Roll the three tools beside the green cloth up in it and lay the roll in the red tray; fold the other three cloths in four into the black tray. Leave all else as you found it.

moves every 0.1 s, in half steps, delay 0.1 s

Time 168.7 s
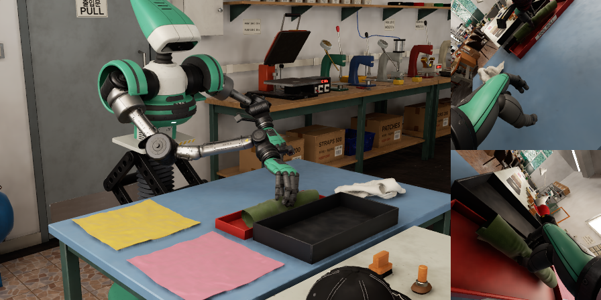C514 R545628611499593462554469422012t515526625i522554626m504554627r488561621l472549609e448600667 L540627709500600499457501590060t515491624i524416625m506416625r490460566l479461559e537589816

R498510501503502503500
R498508501505500502500
R500508500505500502500
R500510500
hold
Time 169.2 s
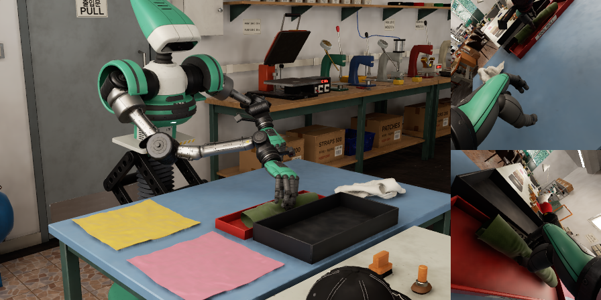C514 R544630611497594466553472420012t515526625i522554626m504554627r488561621l472549609e449599668 L540627709500600499457501590060t515491624i524416625m506416625r490460566l479461559e537589817

R500498500
R499498498500500500500
R499498498
hold
hold
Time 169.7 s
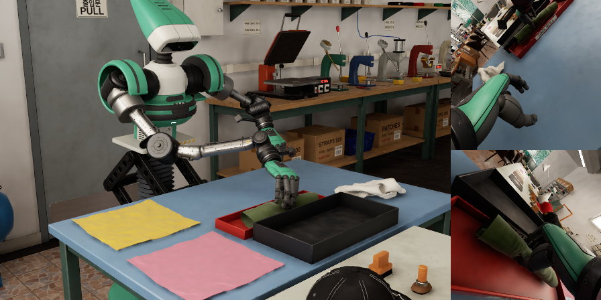C514 R544630611497594466554472420012t515526625i522554626m504554627r488561621l472549609e449599668 L540627709500600499457500590060t515491624i524416625m506416625r490460566l479461559e537589816

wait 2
R500500500i499492497m500494497
R502500499t501514497i499497498m500498497l500504500
Rt500506499i499507500m500506499r500503501l499512500
Rt500507499i500507500r500499501
R501498497t500500499i499510500m500509499r500504500l500515500
